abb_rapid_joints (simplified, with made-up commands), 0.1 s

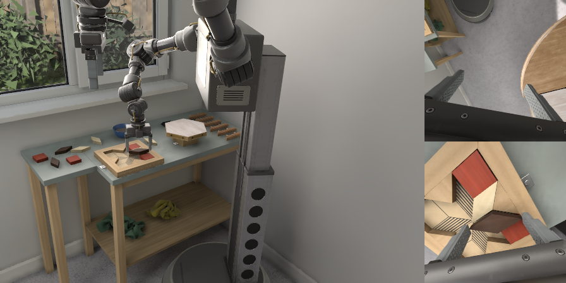R joints 70 36 -119 106 -54 -26 58, 382 -259 58, 0 0 -100, -99 -15 0, 95. L joints -25 143 36 99 -80 46 131, 466 404 603, 0 0 -100, 0 100 0, 110. Torso joints 893. Base. Camera 336 1384 892, -17 -89 -43, -99 16 6
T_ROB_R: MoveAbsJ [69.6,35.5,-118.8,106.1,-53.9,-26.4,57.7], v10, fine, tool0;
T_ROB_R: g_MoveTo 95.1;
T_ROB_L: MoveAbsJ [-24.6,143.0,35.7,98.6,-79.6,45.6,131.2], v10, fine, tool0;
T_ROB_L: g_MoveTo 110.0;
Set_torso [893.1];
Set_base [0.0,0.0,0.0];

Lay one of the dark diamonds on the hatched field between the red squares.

T_ROB_R: MoveAbsJ [69.0,35.4,-118.9,105.3,-53.3,-26.6,56.9], v40, fine, tool0;
T_ROB_R: g_MoveTo 90.5;
